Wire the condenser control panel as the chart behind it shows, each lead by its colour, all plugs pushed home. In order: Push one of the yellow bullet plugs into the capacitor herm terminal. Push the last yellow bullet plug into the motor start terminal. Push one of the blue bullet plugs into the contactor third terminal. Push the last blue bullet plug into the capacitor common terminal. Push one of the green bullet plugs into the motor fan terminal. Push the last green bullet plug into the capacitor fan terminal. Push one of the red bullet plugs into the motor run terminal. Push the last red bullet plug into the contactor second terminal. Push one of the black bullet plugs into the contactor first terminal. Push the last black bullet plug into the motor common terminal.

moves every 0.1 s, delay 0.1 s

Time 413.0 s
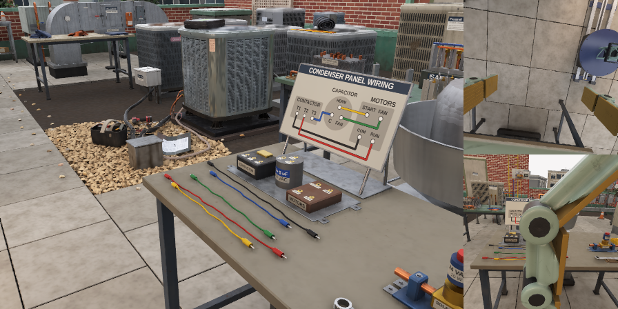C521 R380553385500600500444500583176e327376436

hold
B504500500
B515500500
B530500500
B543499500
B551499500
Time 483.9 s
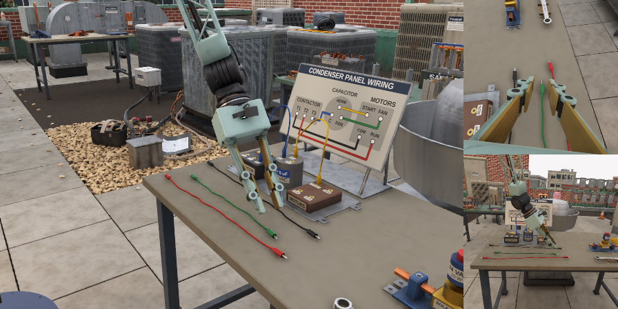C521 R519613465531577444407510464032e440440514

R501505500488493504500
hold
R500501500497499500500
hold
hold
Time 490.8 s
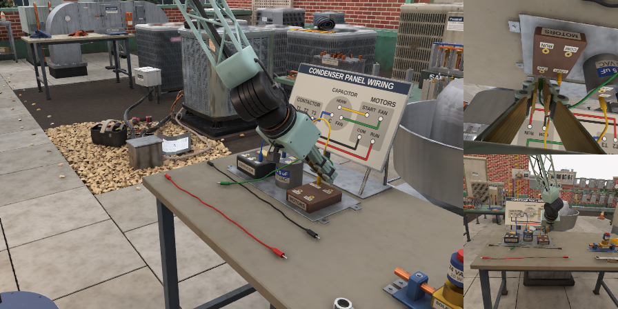C521 R561610500559571539445500584010e442455484

R500505500
R500504500
R500505500
hold
hold
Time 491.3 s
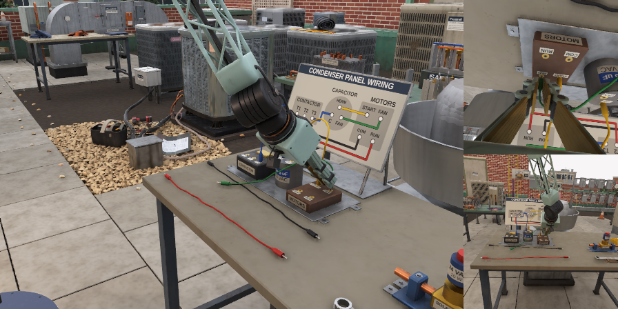C521 R561613499559571539445500584010e443458483

hold
R500507500
R500513500
R500516500
R500517500
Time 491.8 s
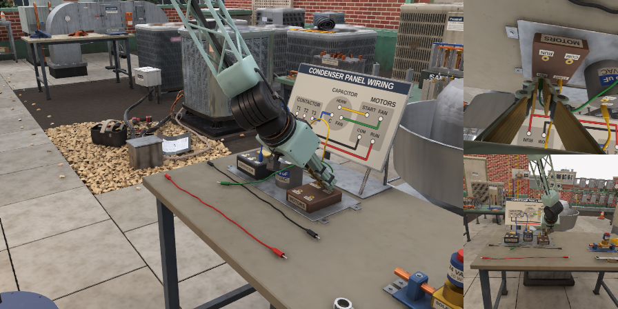C521 R561615499559571539445500584010e444459483

R500514500
hold
hold
hold
hold
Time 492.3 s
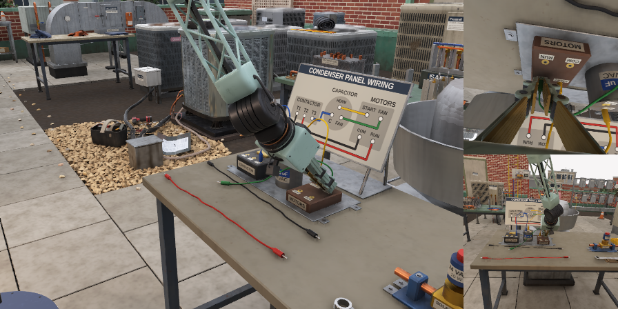C521 R561617499560570540445500583010e444462482

R500504500
R500499500
R500498500
hold
hold
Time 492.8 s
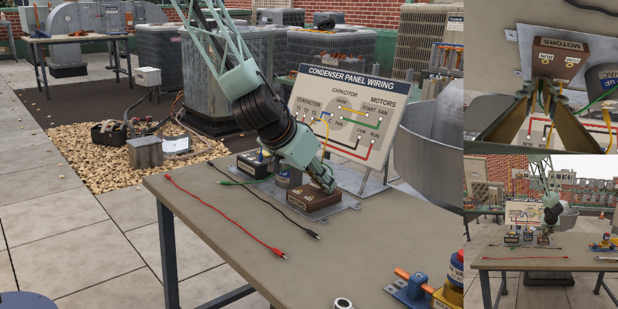C521 R561617499558572538445500584010e444460483

R500498500501499500510
R500498500500499501509
hold
hold
hold
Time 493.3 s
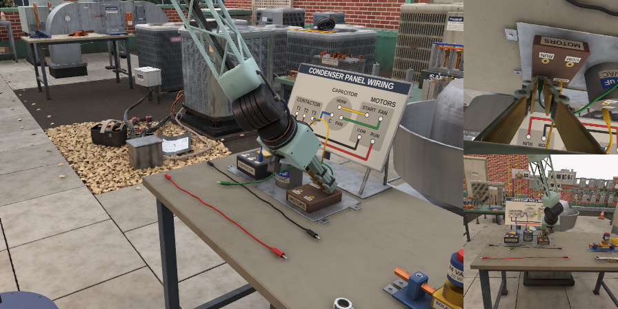C521 R561616500558571539445500583019e444460483

hold
hold
hold
R489492498498504502500
R478484497496507504500
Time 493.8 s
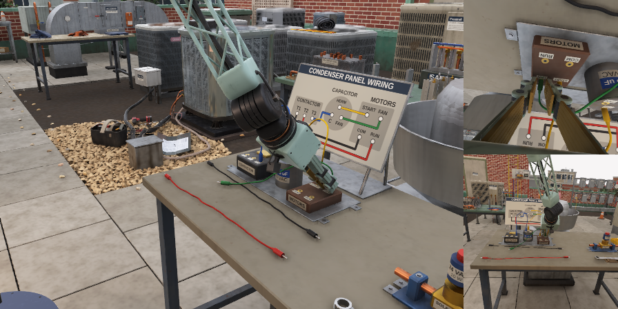C521 R560616499558572538446500584020e444460483

R471479501492510506500
R470486505490512509512
R468490511488513510500
R467491512488512511500
R467495515488511512500
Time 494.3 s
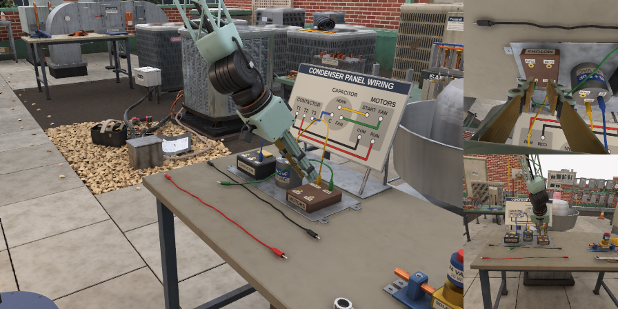C521 R545608501555582515464508593032e438439496

R469496515488511512500
R467499517489511512500
R463500519489511513500
R463502520489511514500
R464502521491511515500
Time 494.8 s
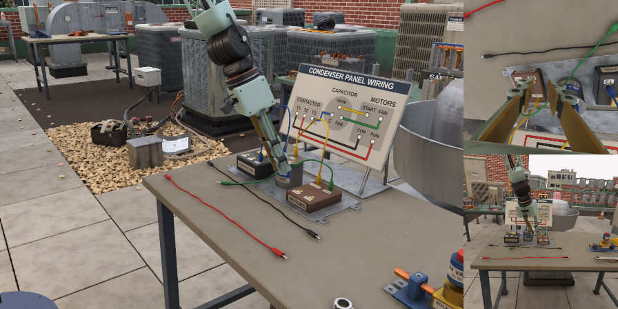C521 R528606509538592490480519596032e434428516

R467503520493512516500
R468504520494512517500
R471505520496512517500
R474505518498512516500
R476505516500512516500
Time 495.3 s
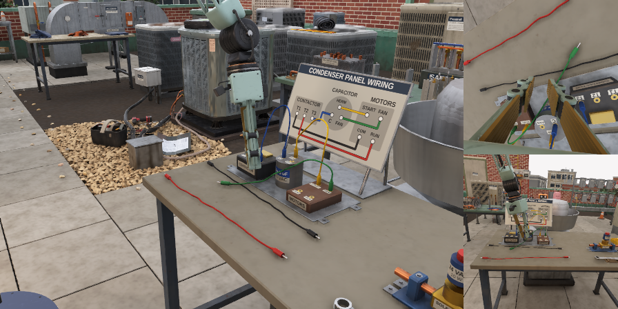C521 R512607520508597475495525597032e434430533

R478505515501512516500
R482506513503512516500
R484506512505512515500
R487507509507512514500
R488506507509512514500
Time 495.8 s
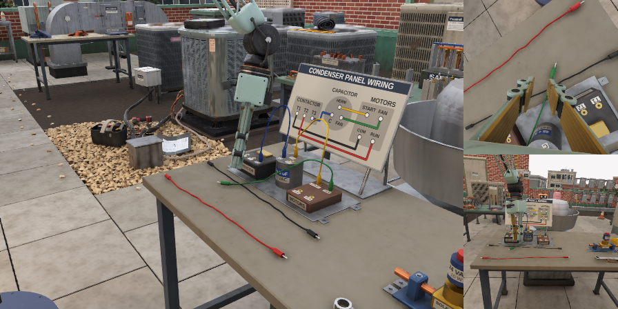C521 R501610527477596481510521597032e440441535

R491506506510512514500
R493507505511511513500
R495507503512511513500
R497506500512511512500
R499506499512509510500
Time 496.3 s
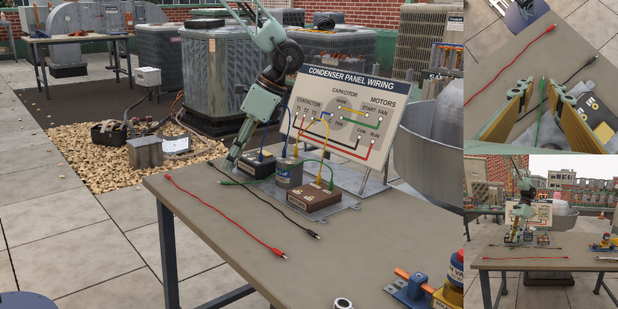C521 R497613529454589505526508596032e447457525

R499504499510507508500
R500503499507505505500
hold
R500500500
hold
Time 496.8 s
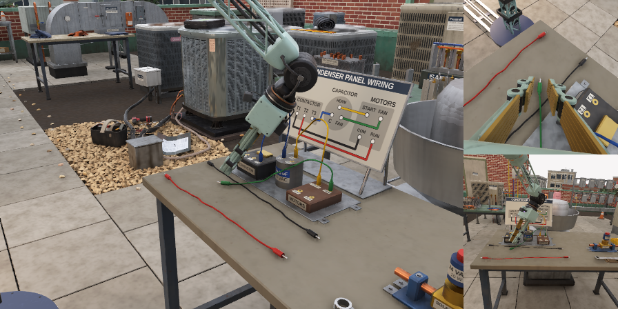C521 R497614529447582520534500594032e451469515

R500501500500500500489
R500511501500497501500
R501523502501494502500
R500527502501495503500
R499521500
R500512500
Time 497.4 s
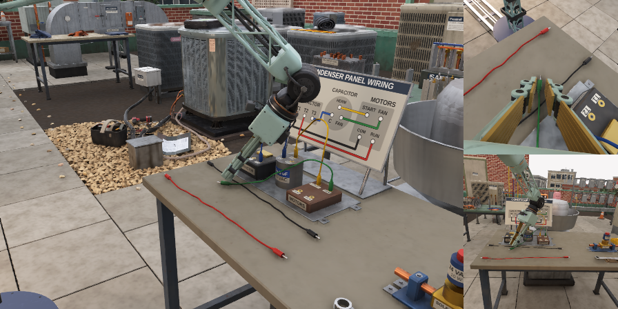C521 R497622530443581517529500596021e453479517

R500507500
R500503500
R500502500500500499490
R500502500500500499490
R500502500500500500490
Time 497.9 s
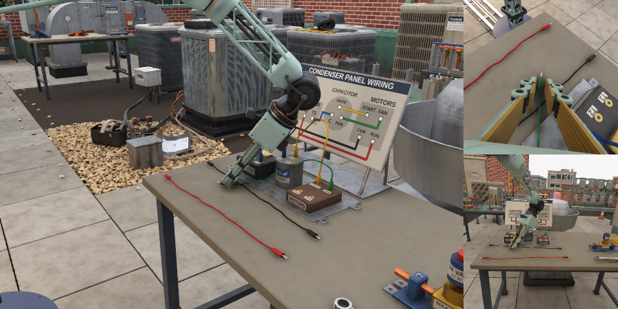C521 R497625530443581517529500596021e454482517

R500501500500500500487
hold
hold
hold
hold
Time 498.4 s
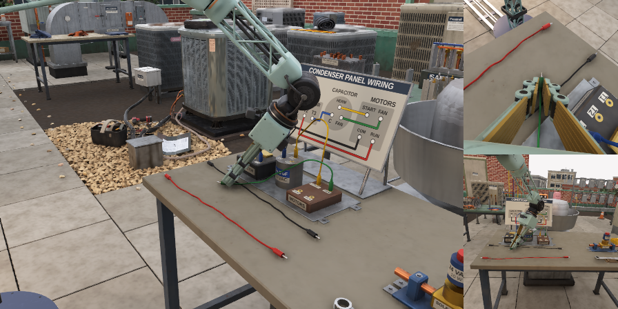C521 R497626530443581517529500596010e454482517

R501491501497498496500
R503481501495495492500
R505476501493492488500
R508479500492491485500
R509480500492490485500
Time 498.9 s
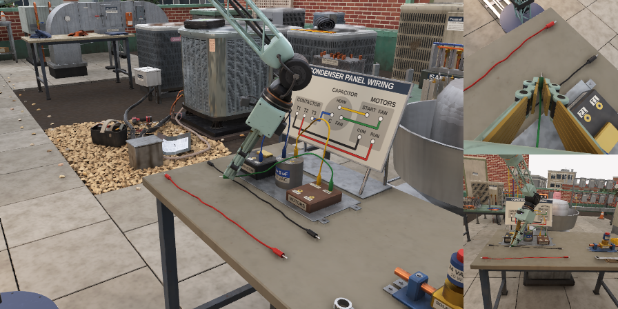C521 R499619530454588507521503598010e451468521

R511481500492489485500
R512483500493489485500
R512483500494489484500
R514483499496489484500
R515484498497490484500
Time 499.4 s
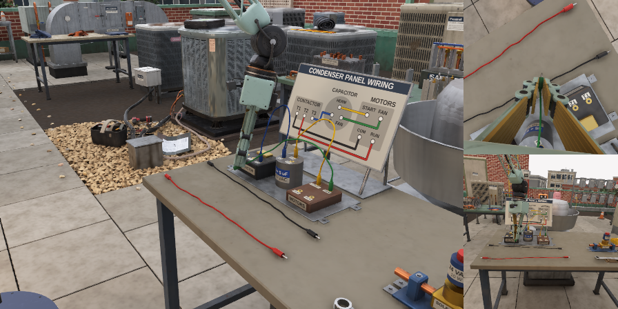C521 R505609529481598490504511599010e441443531

R516485497498490484500
R517485498499489484500
R518485497500489484500
R519487497501489485500
R519488496502489485500
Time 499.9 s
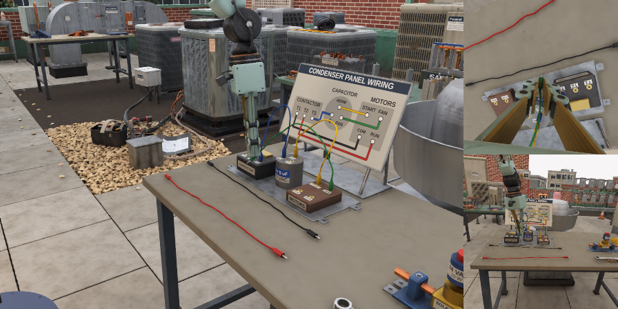C521 R514601528512598487487514598010e432426532

R520488496503489484500
R519489496504490484500
R520491495505490485500
R520493494507490485500
R519495494508489485500
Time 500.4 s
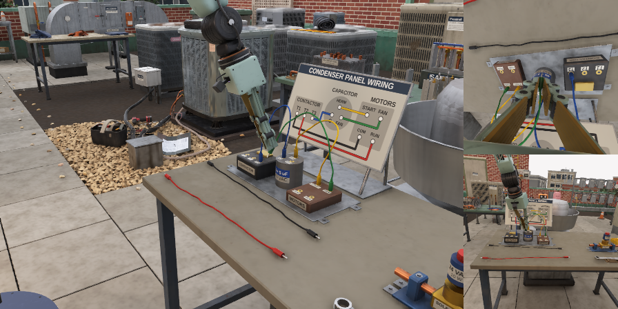C521 R525595526541591498472514595010e427419526

R517497495509489485500
R515500496510490486500
R514502495511490487500
R512503494512490487500
R510505494513490487500
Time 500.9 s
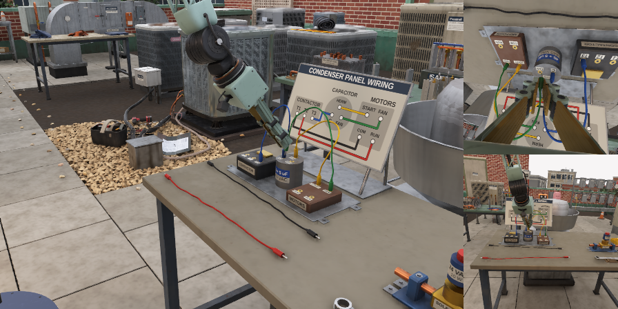C521 R534594524560577521457509590010e430422512

R508508495513490488500
R505509496512492490500
R503508497510494492500
R502505497506496495500
hold
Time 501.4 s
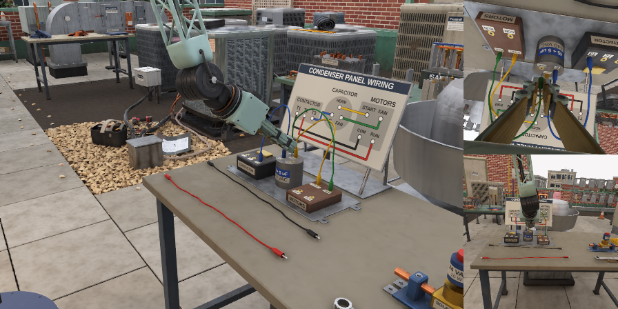C521 R537597523568560543446501584010e436436495

hold
R500501499
hold
hold
hold
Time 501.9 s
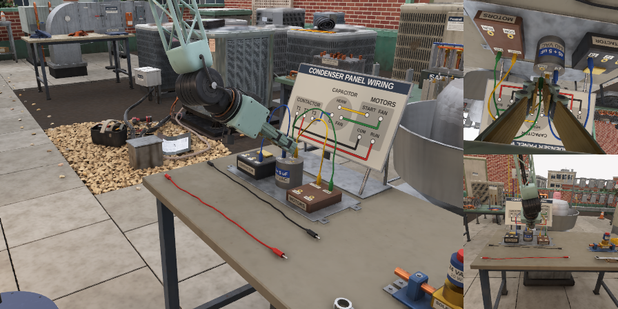C521 R537598522568558545445500583010e437438493

hold
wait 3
R500503499
R500506499501500499500
R500507499
R500506500
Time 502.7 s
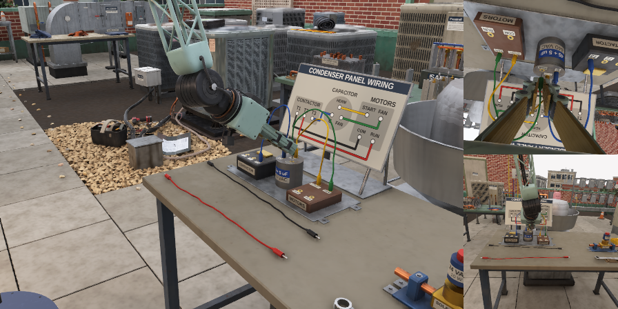C521 R537599522568558545445500583010e437440492

R500505501
R500505500
R500504500
hold
hold
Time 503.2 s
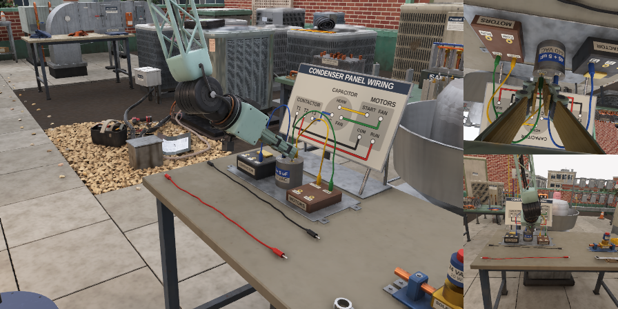C521 R537601522568557545445500583010e438442492

hold
hold
R500506500
R500512500
R500515500
R500517500
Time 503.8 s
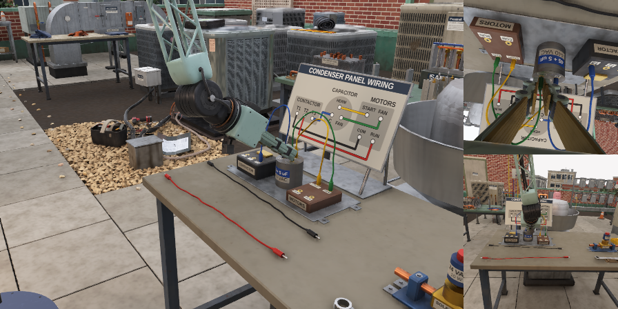C521 R537603522569557545445500583010e439444491

R500514501
hold
hold
hold
R501504501
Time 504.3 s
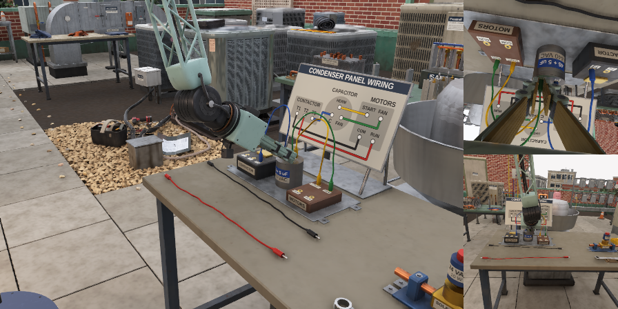C521 R537605522569556546445500583010e440446491

R501499501
R500498501
hold
R500499501
hold
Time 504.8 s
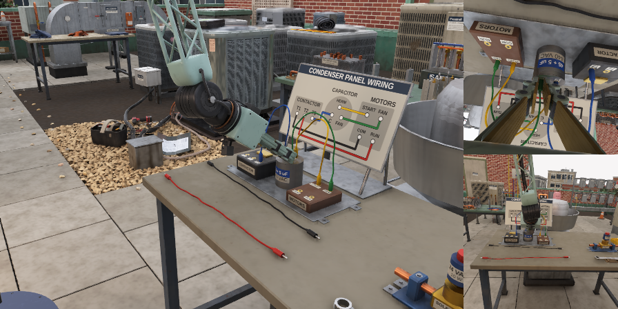C521 R537605522569558544445501584010e440444492

R501499501500499501510
R500499500500500500500
hold
hold
hold
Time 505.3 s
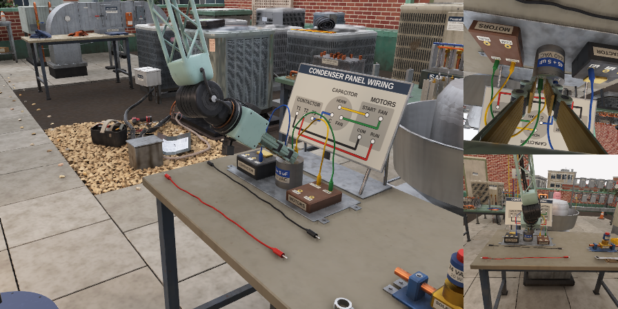C521 R537604522568558545445500583021e439444492

hold
R492493491497499501500
R484488480492497502500
R482486473488494502500
R486493471485492503511
R489496470484491504500
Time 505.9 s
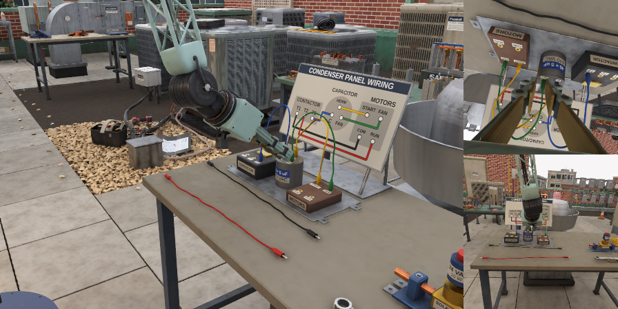C521 R531600515565563541441508581021e435436489

R490496470484491504500
R492498470483492503500
R493500471483492503500
R494501471482492503500
R495502470482492503500
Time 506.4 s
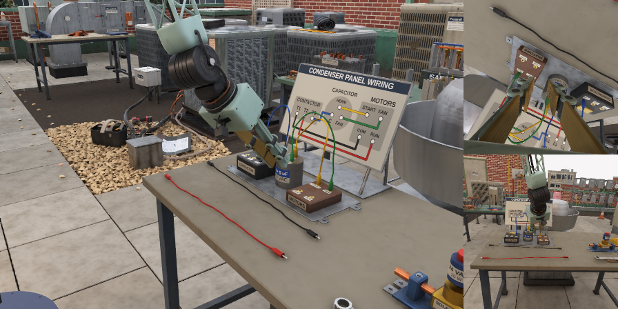C521 R526599499556577531428526565032e429427485

R495503471483492504500
R496503471483492504500
R497503471482492503500
R496504472482492503500
R496505473483492503500
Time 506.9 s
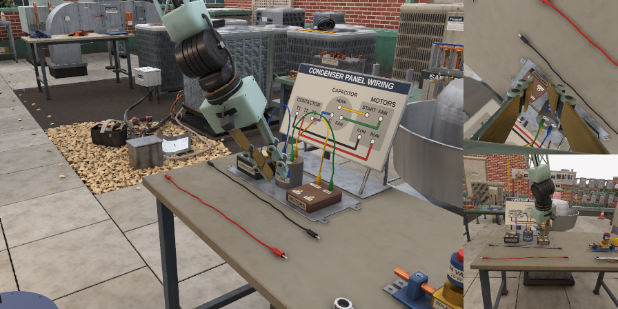C521 R523600483548586515418539542032e427424485

R497506473483492503500
R498506473482492504500
R499505474482492504500
R499505475483492504500
R499506475483492504500
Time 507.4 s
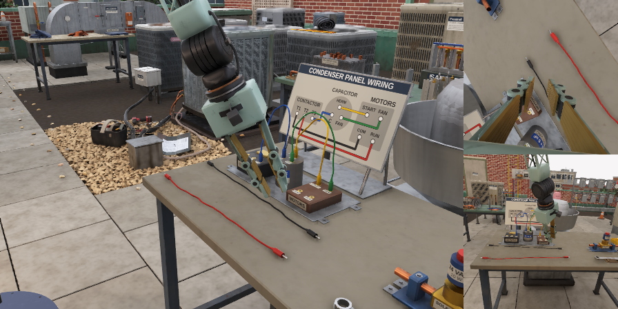C521 R522603469542590496411543515032e428425487

R499507477483492504500
R499507479483492504500
R500507479483491504500
R500507481483491503500
R500508483483491503500
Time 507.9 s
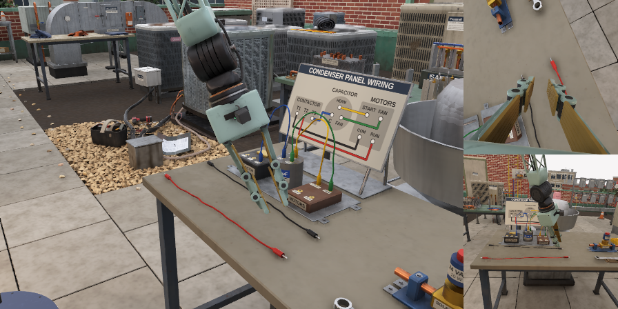C521 R520607456538589477408536488032e431429489

R501507484483491504500
R501507486483491504500
R500508488484490504500
R500507490484490503500
R500507491484490503500
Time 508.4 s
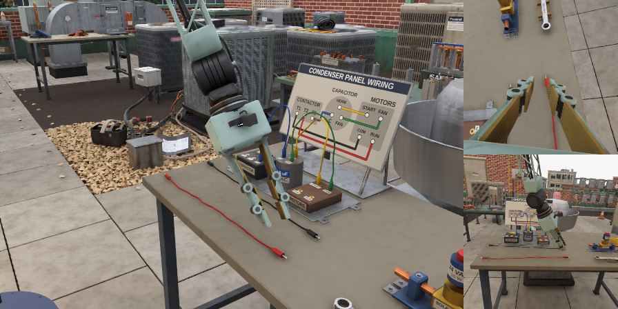C521 R520611448538583459410522462032e435435493

R500508494484490504500
R500507496485490504500
R501506499487491503500
R500505500490493501500
R500502500494496500500
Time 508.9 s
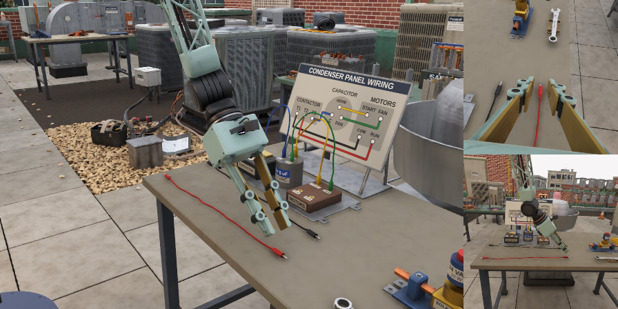C521 R520614445542573446419503441032e440443497

R500500500498499500500
hold
hold
R500514500500500500494
R500525499
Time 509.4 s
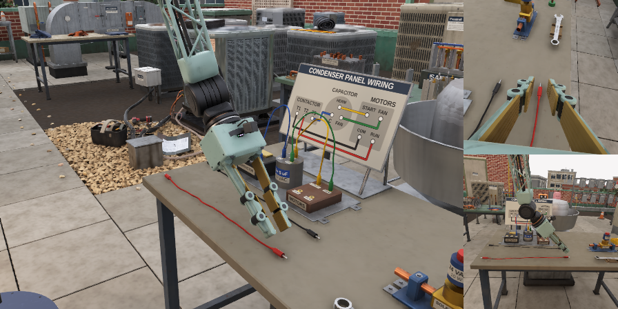C521 R520615445544571444421500439032e441445499

R500527499
R499518500
R499511501
R501507500
hold
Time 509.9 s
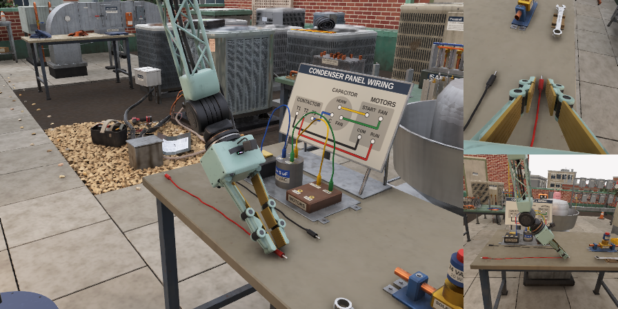C521 R520625445543571444421500439026e445454498

hold
R500502500500500500490
R500502500500500500490
R500502500500500500490
R500501500501500500483
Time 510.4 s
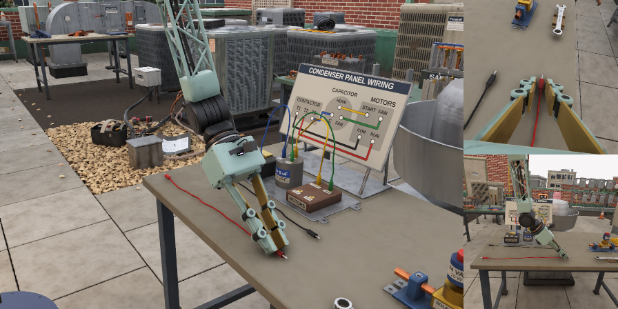C521 R520626445544570444421500439017e445455498

hold
hold
hold
hold
R501492502504503499500
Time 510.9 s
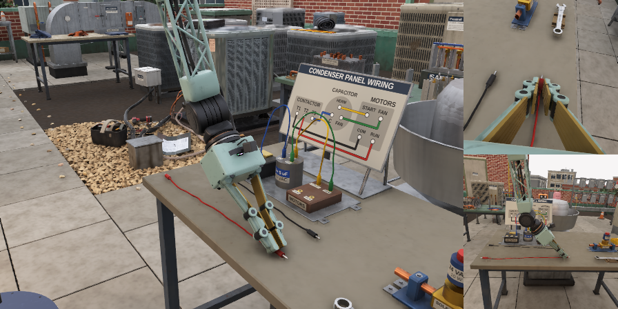C521 R520626445544571444421501439010e445454498

R502483504508506497500
R504479506511508496500
R506481508513510495500
R507485510515511495500
R508486513515510495500
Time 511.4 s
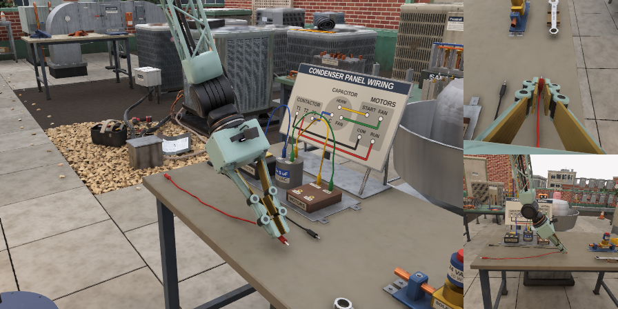C521 R522617448542576451414516452010e441446497

R509487514515509495500
R509488514515509495500
R509489515516510495500
R511490516516510495500
R511491518516509495500
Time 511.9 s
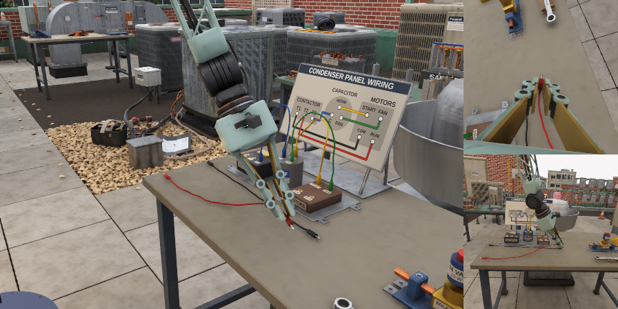C521 R527611456541584465409535477010e437437496

R511492518516509495500
R511492517516509495500
R511492518516508496500
R511494518517508496500
R512495518517509496500
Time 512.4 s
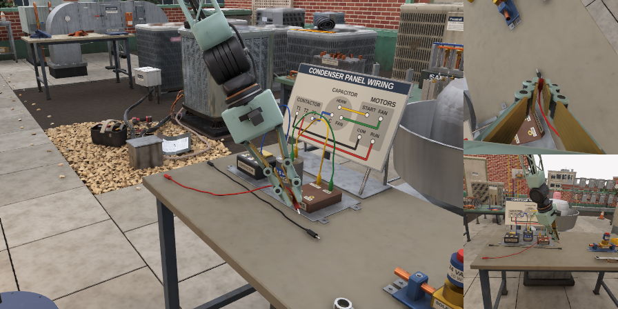C521 R533607466544588482411546505010e434433494

R513495518517509496500
R511496519517508497500
R513496518517508497500
R512498517517508497500
R508501516517508499500
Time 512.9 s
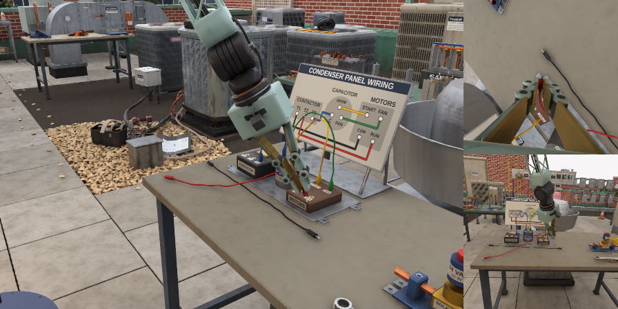C521 R539604476548588500418545535010e433433491

R512499515517508498500
R508502514517508498500
R508502513517509498500
R507503512517509498500
R506505511517508499500
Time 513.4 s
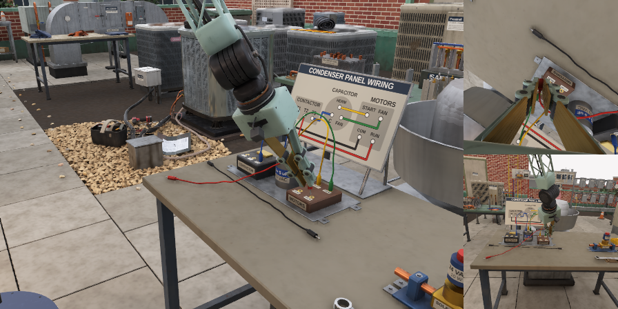C521 R544605485552584517427532560010e434436486

R505505509517508499500
R504506508518508499500
R503507506518509499500
R502509504517508500500
R500508502514507500500
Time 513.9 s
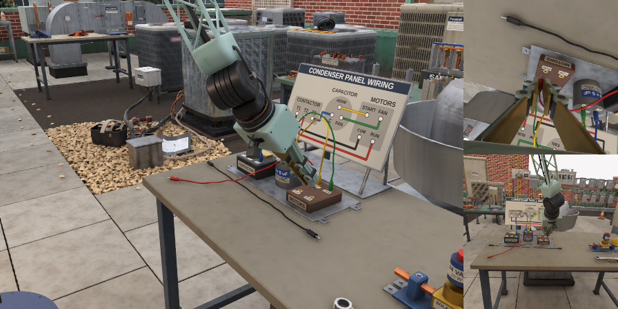C521 R546608489557575533440511579010e436444480

R499507501511506500500
R499504501506503500500
hold
hold
hold
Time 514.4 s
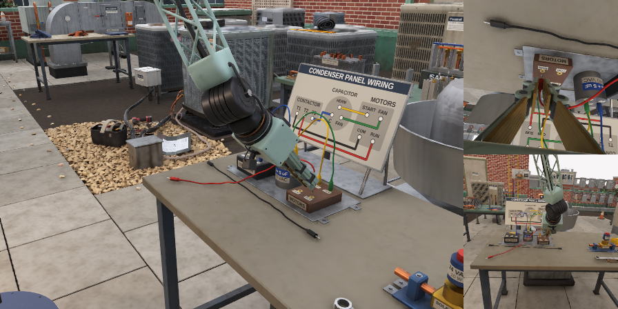C521 R546609490559571539445500583010e437449475

hold
R500504500
R500507500
R500507500
R499505500
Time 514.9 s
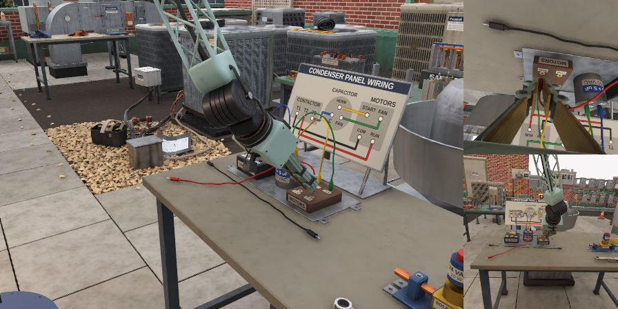C521 R546611490559571539445500583010e438450475

R499505499
R500505500
R500503500
hold
hold
R500508500
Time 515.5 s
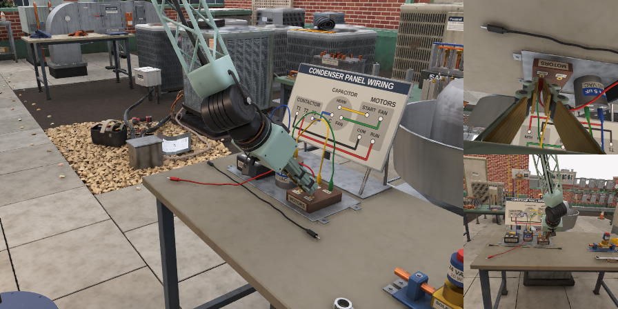C521 R546613490559571539445500583010e439452475

R500513500
R500516500
R499518500
R500518500
hold
